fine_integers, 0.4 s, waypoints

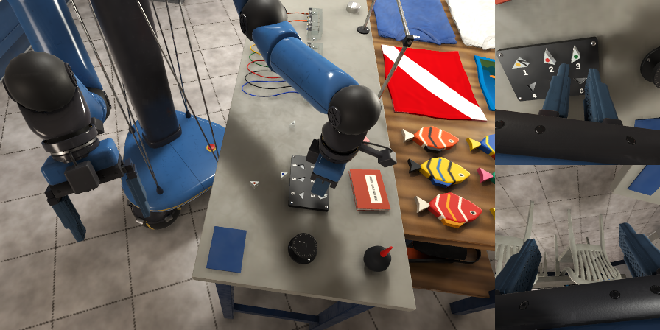R 569 -313 159, 51 -10 -85, 26 97 4, 94. L 699 64 64, 1 0 -100, 46 -89 1, 21. Camera 854 -272 623, -43 36 -83, 61 79 3
56898,-31251,15905,3488,25712,-464,9400,69946,6433,6354,30484,7378,106,2125

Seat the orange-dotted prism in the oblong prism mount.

56876,-31279,15897,3493,25712,-447,9400,59204,-3199,6226,28015,13357,495,2124
